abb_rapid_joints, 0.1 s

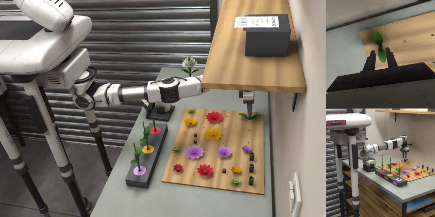R joints -2 93 -94 37 -89 85 -141, 924 248 70, 10 0 -99, 0 -100 0, 29. Torso joints 635. Base. Camera 910 -976 997, -26 76 -60, 96 25 -10
MoveAbsJ [-2.3,92.9,-94.2,36.7,-88.5,85.0,-141.3], vmax, fine, tool0;
g_MoveTo 28.7;
Set_torso [634.8];
Set_base [0.0,0.0,0.0];

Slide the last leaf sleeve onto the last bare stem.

MoveAbsJ [-2.6,92.8,-94.2,35.9,-88.4,85.2,-141.7], vmax, fine, tool0;
Set_base [-0.2,-0.1,0.0];
